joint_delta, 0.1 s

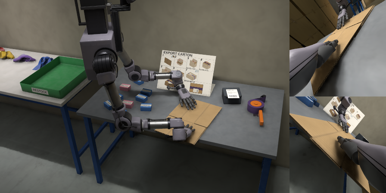R joints 7 8 83 57 -75 -79, 456 -177 752, 9 22 -97, 33 91 24, 32, tips 55 104 74, 30 144 96, 5 157 98, -20 146 97, -44 120 88. L joints 16 7 71 57 -74 -81, 507 181 754, 9 -21 -97, -34 91 -23, 32, tips 55 -104 74, 30 -145 95, 5 -156 98, -20 -145 97, -44 -122 85. Torso joints 510. Base. Camera 291 -1672 2043, -3 84 -54, 100 -1 -7

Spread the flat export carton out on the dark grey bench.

R508503486488498504496i500497502m500498502r500500499l499502497 L441497571482488520498i500501502m500503503r500503503l500500500 T499 B500500500
